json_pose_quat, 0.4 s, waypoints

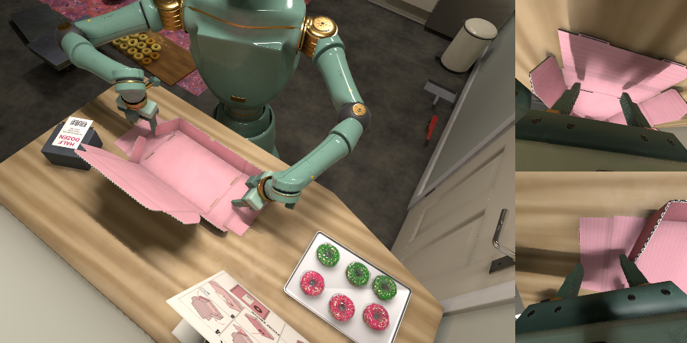R 422 -263 54, -11 -9 -99, 13 99 -11, 65. L 586 109 32, -22 -53 -82, 92 -39 0, 72. Base. Camera 1021 162 873, -53 -2 -85, -18 98 8
{"right": {"position": [0.422, -0.263, 0.054], "rotation": [0.049, -0.070, -0.995, 0.050], "gripper": 0.065}, "left": {"position": [0.586, 0.109, 0.032], "rotation": [0.169, 0.793, 0.528, -0.253], "gripper": 0.072}, "base": [0.000, 0.000, 0.000]}

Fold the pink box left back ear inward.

{"right": {"position": [0.424, -0.274, 0.060], "rotation": [0.016, 0.132, -0.991, 0.023], "gripper": 0.104}, "left": {"position": [0.597, 0.111, 0.088], "rotation": [0.182, 0.748, 0.590, -0.244]}}
